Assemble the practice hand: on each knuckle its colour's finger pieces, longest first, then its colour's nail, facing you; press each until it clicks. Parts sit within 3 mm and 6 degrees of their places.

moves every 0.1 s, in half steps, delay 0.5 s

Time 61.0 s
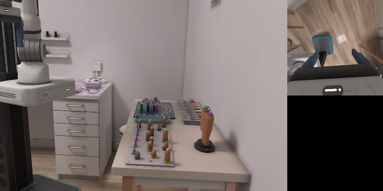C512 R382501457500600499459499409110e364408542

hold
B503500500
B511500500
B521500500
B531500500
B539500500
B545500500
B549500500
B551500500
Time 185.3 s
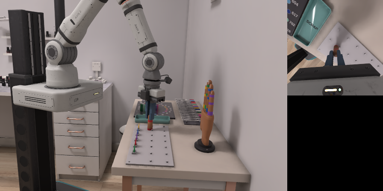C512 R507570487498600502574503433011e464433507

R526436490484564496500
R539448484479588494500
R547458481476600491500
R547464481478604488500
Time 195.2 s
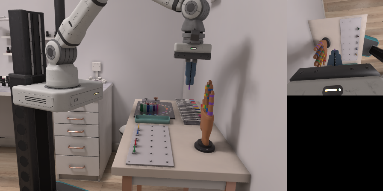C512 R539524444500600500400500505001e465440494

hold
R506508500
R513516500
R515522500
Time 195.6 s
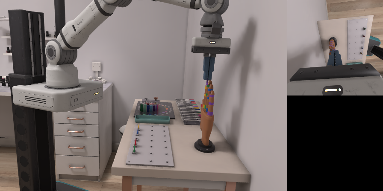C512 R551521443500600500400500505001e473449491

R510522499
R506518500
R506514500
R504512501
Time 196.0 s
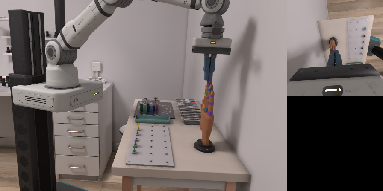C512 R551521443500600500400500505001e473450491

R502512499
R502514499
R502518499
R502522501
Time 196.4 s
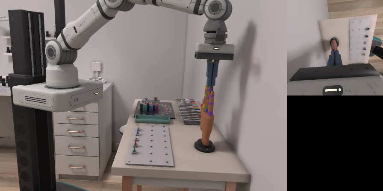C512 R554525442500600500400500505001e475453491

R502528501
hold
hold
hold
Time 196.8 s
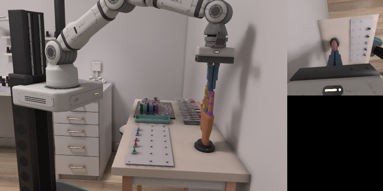C512 R554528442500600500400500505001e476454490

R502514501
R502502501502500501511
R504500501
R502500501
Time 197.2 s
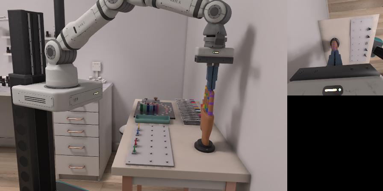C512 R554528442501600499400501505001e476454490

hold
hold
hold
hold
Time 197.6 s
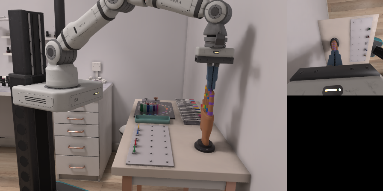C512 R554528442500600500400500505001e476454490

hold
R496470499
R484446501500500500505
R444458507
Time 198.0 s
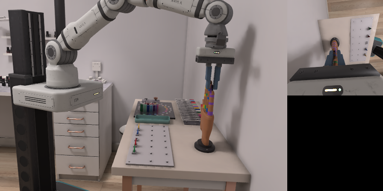C512 R554528443500600500400500505012e476454490

R404500515
R392540529
R400566541
R411582550
R415588551
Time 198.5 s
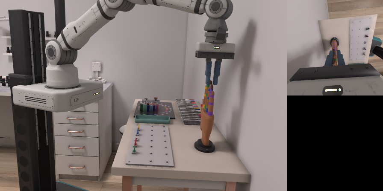C512 R553522442500600500400500505012e475452491

R418588552
R418588552
R418588552
R420586552
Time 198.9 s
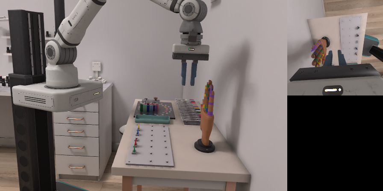C512 R534528448500600500400500505017e462436496

R423584549
R430576545
R444560536
R461542524
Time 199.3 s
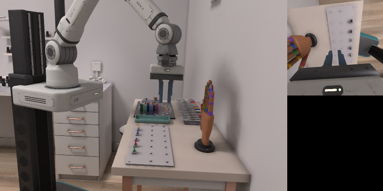C512 R519544457500600500400500505017e456430499

R481522512
R493506504
hold
hold
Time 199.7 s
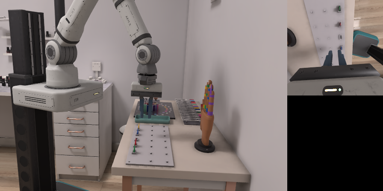C512 R501564468500600500400500505017e456430499

R500518500
R500534500
R501538502
R501528502
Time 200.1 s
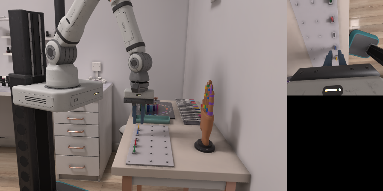C512 R496570472500600500400500505017e457431498

R498516501
hold
hold
R500500500500500500483
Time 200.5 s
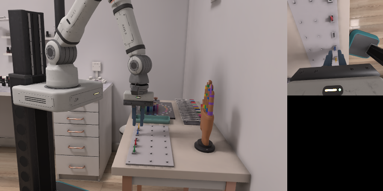C512 R496573472500600500400500505017e459433497

hold
hold
hold
hold
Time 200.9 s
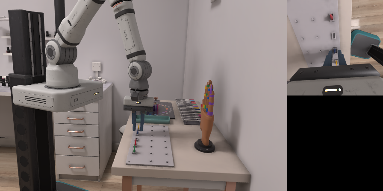C512 R496577472500600500400500505017e461436495

hold
hold
hold
R504470499
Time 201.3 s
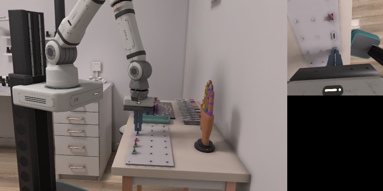C512 R496577472500600500400500505002e461436495

R511438495
R535414483
R558408472
R574406463
R577406459
R577406459
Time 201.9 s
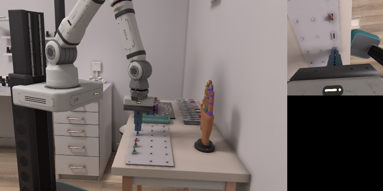C512 R496577472500600500400500505001e460435496

R577406459
R577408459
R577408459
R579408459
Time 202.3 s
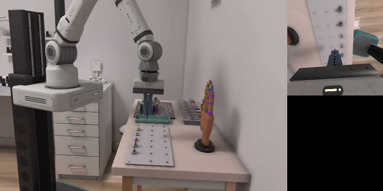C512 R506557467500600500400500505001e455429500

R582414462
R586428467
R589448475
R577472485
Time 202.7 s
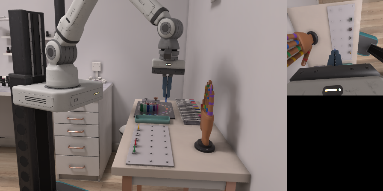C512 R522537458500600500400500505001e456429501

R558490493
R532498496
hold
hold
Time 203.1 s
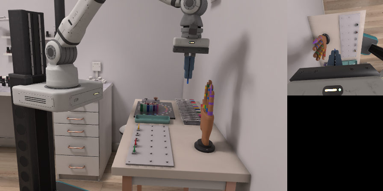C512 R539519451500600500400500505001e463436498

hold
R506510500
R512518498
R514524498
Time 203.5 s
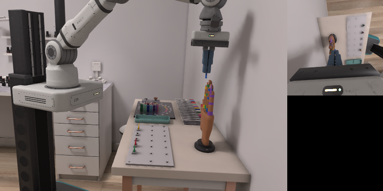C512 R551516448500600500400500505001e472445495

R510522499
R506520500
R506516500
R504514501
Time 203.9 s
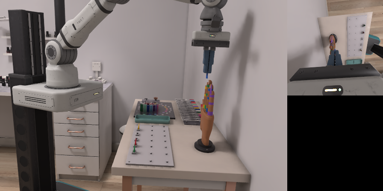C512 R551516448500600500400500505001e472446495

R502512501
R502516499
R502520499
R500522500
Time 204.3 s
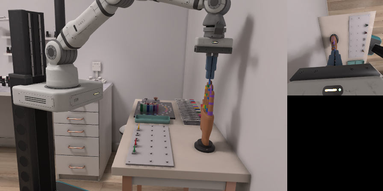C512 R554521448500600500400500505001e474449494

R502528501
hold
hold
hold
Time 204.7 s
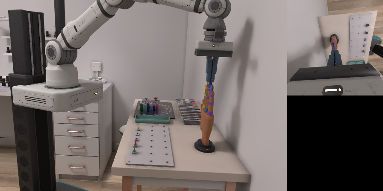C512 R554523448500600500400500505001e475450494

R502514499
R502502499502500501511
R502500499
hold
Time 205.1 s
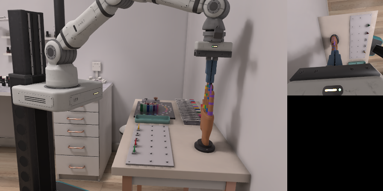C512 R554524448500600499400500505001e475450494

hold
hold
hold
R494470502
R482448501500500500505
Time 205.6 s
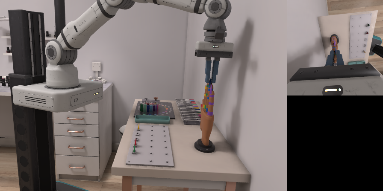C512 R555524448499600500400499505012e475450494

R441462499
R403504496
R390546488
R399572479
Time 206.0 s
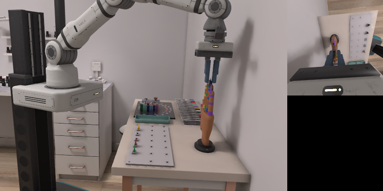C512 R554524448500600500400500505012e475450494

R412592473500500500500
R415594470
R415594470
R415594470
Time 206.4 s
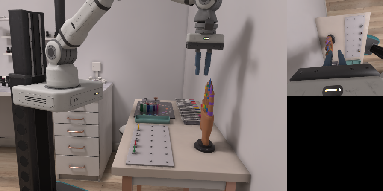C512 R544518448500600500400500505017e467440496

R416596471
R416594471
R420588472
R429580474
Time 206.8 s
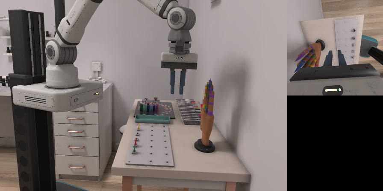C512 R524535443500600500400500505017e458435493

R444564480
R458544486
R477522492
hold
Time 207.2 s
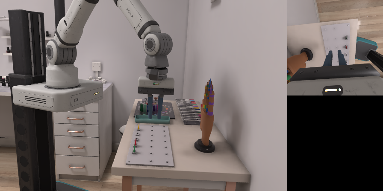C512 R507555437500600500400500505017e455437485

hold
hold
hold
R499516504
